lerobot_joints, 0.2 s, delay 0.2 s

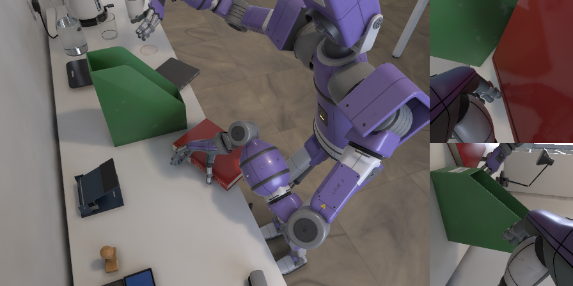R joints 40 65 23 77 114 -88 -122, 487 -488 1140, 84 10 -53, -8 99 6, 96, tips 15 -12 123, 21 106 124, 4 106 125, -12 107 122. L joints 61 24 -65 123 8 -82 7, 456 -17 923, 48 27 -84, -53 85 -3, 96, tips 18 13 122, 21 -102 125, 4 -106 126, -13 -107 121. Torso joints 460. Camera 609 569 1784, -23 -60 -77, -94 34 1
{"right_j1.pos": 39.9, "right_j2.pos": 65.3, "right_j3.pos": 23.2, "right_j4.pos": 76.8, "right_j5.pos": 113.8, "right_j6.pos": -87.7, "right_j7.pos": -122.4, "right_grip.pos": 100, "right_thumb_x.pos": 15.1, "right_thumb_y.pos": -11.8, "right_thumb_z.pos": 123.1, "right_index_x.pos": 21.1, "right_index_y.pos": 105.7, "right_index_z.pos": 124.2, "right_middle_x.pos": 4.0, "right_middle_y.pos": 106.4, "right_middle_z.pos": 125.3, "right_ring_x.pos": -12.5, "right_ring_y.pos": 107.0, "right_ring_z.pos": 121.5, "left_j1.pos": 61.5, "left_j2.pos": 23.6, "left_j3.pos": -65.5, "left_j4.pos": 122.9, "left_j5.pos": 8.1, "left_j6.pos": -82.2, "left_j7.pos": 6.8, "left_grip.pos": 100, "left_thumb_x.pos": 18.3, "left_thumb_y.pos": 13.3, "left_thumb_z.pos": 121.9, "left_index_x.pos": 21.4, "left_index_y.pos": -102.5, "left_index_z.pos": 125.3, "left_middle_x.pos": 4.0, "left_middle_y.pos": -105.9, "left_middle_z.pos": 125.6, "left_ring_x.pos": -12.6, "left_ring_y.pos": -106.6, "left_ring_z.pos": 121.4, "t1.pos": 459.6}

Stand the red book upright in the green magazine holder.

{"right_j1.pos": 39.8, "right_j2.pos": 65.3, "right_j3.pos": 23.3, "right_j4.pos": 76.9, "right_j5.pos": 113.9, "right_j6.pos": -87.7, "right_j7.pos": -122.3, "right_grip.pos": 100, "right_thumb_x.pos": 15.0, "right_thumb_y.pos": -11.4, "right_thumb_z.pos": 123.3, "right_index_x.pos": 21.1, "right_index_y.pos": 105.6, "right_index_z.pos": 124.3, "right_middle_x.pos": 3.9, "right_middle_y.pos": 106.3, "right_middle_z.pos": 125.3, "right_ring_x.pos": -12.6, "right_ring_y.pos": 106.7, "right_ring_z.pos": 121.6, "left_j1.pos": 67.0, "left_j2.pos": 29.4, "left_j3.pos": -68.8, "left_j4.pos": 129.2, "left_j5.pos": 8.3, "left_j6.pos": -78.8, "left_j7.pos": 15.9, "left_grip.pos": 78, "left_thumb_x.pos": 14.9, "left_thumb_y.pos": -4.0, "left_thumb_z.pos": 124.7, "left_index_x.pos": 21.3, "left_index_y.pos": -92.0, "left_index_z.pos": 125.5, "left_middle_x.pos": 4.0, "left_middle_y.pos": -92.9, "left_middle_z.pos": 125.6, "left_ring_x.pos": -12.5, "left_ring_y.pos": -92.0, "left_ring_z.pos": 121.5, "t1.pos": 459.3}
